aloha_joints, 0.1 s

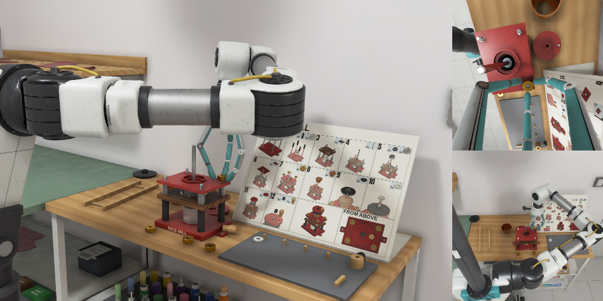R joints 95 68 -81 105 -84 100 -98, 461 -296 141, -3 5 -100, 73 -69 -5, 31, tips 0 -22 200, 19 11 200, -19 11 200. Torso joints 327. Base. Camera -531 -906 471, 83 50 -22, 52 -85 2
[1.662, 1.179, -1.416, 1.837, -1.460, 1.742, -1.712, 0.18, 0.000, -0.022, 0.200, 0.019, 0.011, 0.200, -0.019, 0.011, 0.200, 0.327, 0.000, 0.000, 0.000]

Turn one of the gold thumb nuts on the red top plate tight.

[1.656, 1.179, -1.414, 1.835, -1.462, 1.741, -2.370, 0.17, 0.000, -0.020, 0.200, 0.018, 0.010, 0.200, -0.019, 0.010, 0.200, 0.328, 0.000, 0.000, 0.000]
